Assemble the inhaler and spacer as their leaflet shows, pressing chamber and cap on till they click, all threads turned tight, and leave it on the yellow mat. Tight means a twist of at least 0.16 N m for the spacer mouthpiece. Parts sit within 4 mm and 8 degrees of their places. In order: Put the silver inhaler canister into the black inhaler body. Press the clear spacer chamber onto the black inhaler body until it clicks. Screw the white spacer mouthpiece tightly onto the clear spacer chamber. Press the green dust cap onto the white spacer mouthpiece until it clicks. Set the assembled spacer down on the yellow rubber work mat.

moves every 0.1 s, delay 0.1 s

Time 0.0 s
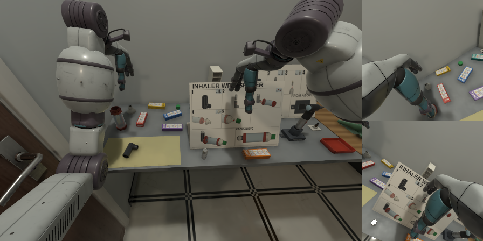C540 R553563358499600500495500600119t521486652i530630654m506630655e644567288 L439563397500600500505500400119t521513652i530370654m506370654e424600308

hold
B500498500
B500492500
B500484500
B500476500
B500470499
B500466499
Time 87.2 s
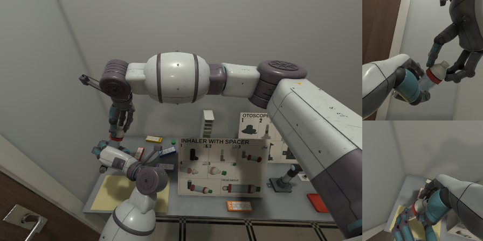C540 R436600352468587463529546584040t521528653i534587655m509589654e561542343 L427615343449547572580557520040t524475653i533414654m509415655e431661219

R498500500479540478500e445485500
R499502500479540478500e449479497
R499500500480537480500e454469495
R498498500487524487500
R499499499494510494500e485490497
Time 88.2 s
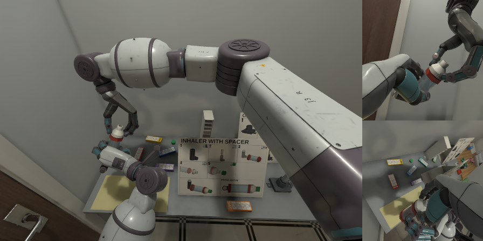C540 R436600352471584455584545530040t521528653i534587655m509588654e538531341 L427615344449546573580557520040t524475653i533414654m509415655e430661220

R499501499500497502500t500502500i500499500m500499500
Rt500499500i500501500m500501500
hold
R499500499500500500500t499500500i499500500m500501500
Rt499500500i499500500
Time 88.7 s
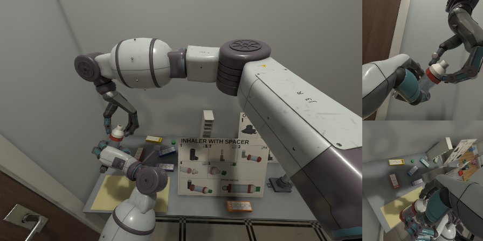C540 R435600353471584455583546532044t521525653i534590655m509591654e539531342 L427615344449547573580557520040t524475653i533414654m508415655e430661220

Rt499496500i500504500m500504500
R499500499501497502500t500491499i500508499m500509500
R500499499508484508500t500491500i500510499m500512500
R501498499516469515500t501495500i500506500m500506500
R502497498521460520500t501499500i500501500m500500501e547494503
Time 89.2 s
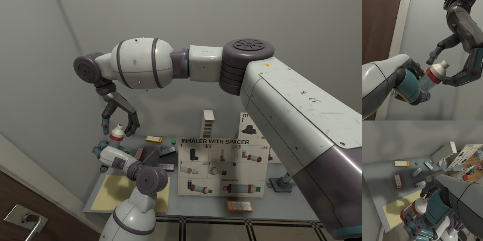C540 R435600352472586457569549553064t521517653i534600654m509602654e545530342 L427615344450547573580556519040t524475653i533414654m509415655e431661220

R503497497522457522500t501501500m500497500
R503498498522456523500m500497500e559508500
R503499499522456523500
R503500499522456523500
R503500499522456523500e561531491
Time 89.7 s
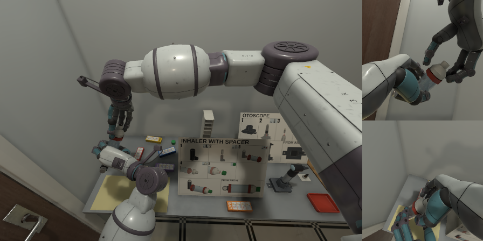C540 R436599352468589467491532594061t522518653i534599654m509598654e572535341 L427615343450547573580557519040t524475653i533414654m509415655e430661220

R503500499522456523500
R503500500521458522500e549531487
R503502500516466519500e536522490
R502501501512475515500e523505493
R501500501510479512500
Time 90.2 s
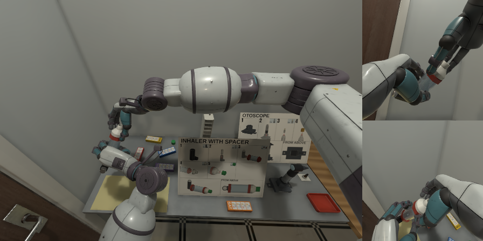C540 R436600351459587471430491571060t522518653i534599654m509598654e591545337 L427615343449547573580557519040t524475653i533414654m509415655e430661219

R501501501509480511500
R501502502509481510500
R502502503509482510500e507535496
R501500502508483509500
R501502502508483509500
